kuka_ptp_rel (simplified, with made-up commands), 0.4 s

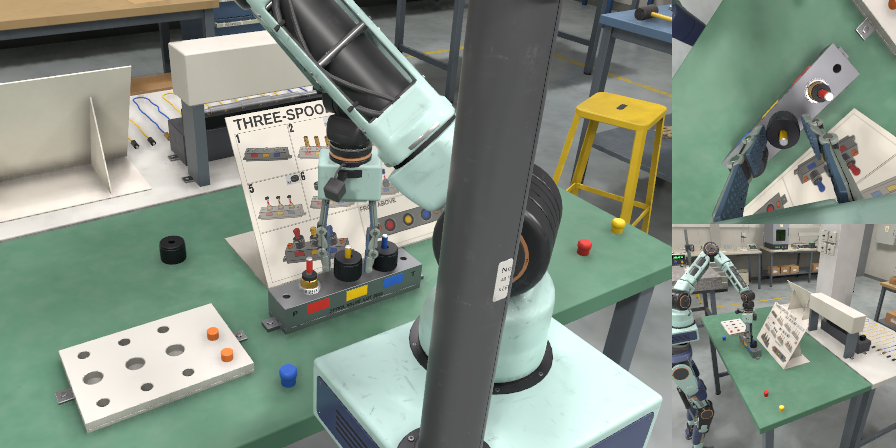R joints -36 48 -59 123 61 46 149, 419 -82 86, 0 -1 -100, 54 84 0, 55. Torso joints 444. Base. Camera -368 431 695, 73 -46 -50, -52 -86 2

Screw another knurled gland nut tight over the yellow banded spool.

PTP_REL {A1 5.65, A2 -6.01, A3 8.15, A4 0.45, A5 -7.65, A6 -6.63, A7 -42.00}
